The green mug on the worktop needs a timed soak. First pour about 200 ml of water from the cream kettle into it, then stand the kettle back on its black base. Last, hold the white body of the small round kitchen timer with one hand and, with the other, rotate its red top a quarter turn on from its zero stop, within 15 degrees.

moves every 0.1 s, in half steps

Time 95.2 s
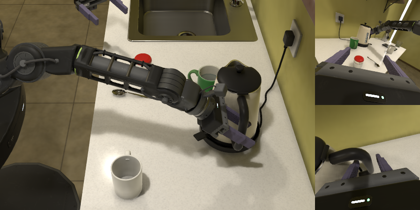C544 R563699425579561496498496400056e426651442 L464686547564513424424495435110e337661594

R483488499
R465474499
R442456503
R424452507500494500503
R418472521502482499500
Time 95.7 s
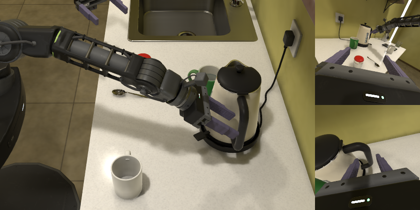C544 R549690427580560499502496400056e415637445 L464686547564513424424495435110e337661594

R417500535503472500505
R424512550501466502500
R432510562501462502500
R436510569501462502500e467472449
R438510575501464502505
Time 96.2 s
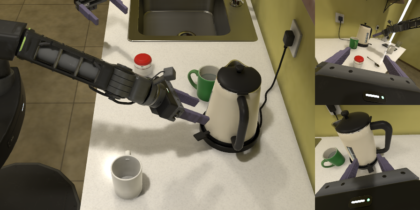C544 R530693443576560525533497406065e400622429 L464686547564513424424495435110e337661594

R445508583503462500500
R449508584503462500500
R450508586503464500500
R450508591503464500504
R452508594503464500500 L505504493504504502500
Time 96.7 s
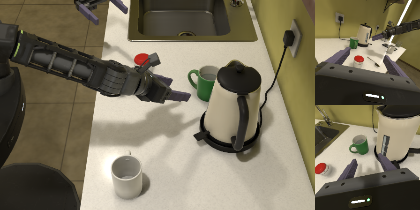C544 R516696468563560550563499423070e397620423 L464686546564513424424495435110e337661594

R454508596503464500500 L515514490508508503495
R455508598503462500500 L525528483512512505500
R454506596503462500505 L535538480518516508491
R452506594501464502500 L541542477521520509500
R451506593503464500500 L540542476521520509494
